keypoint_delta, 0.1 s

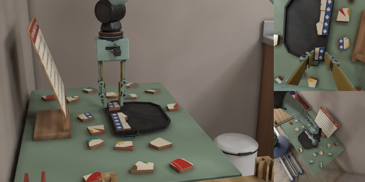R -98 496 1455, 0 100 0, -98 0 -20, 48. Base. Camera 539, 0 30 95, 100 1 0

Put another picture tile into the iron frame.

R501489500519500504481500496 B500500500
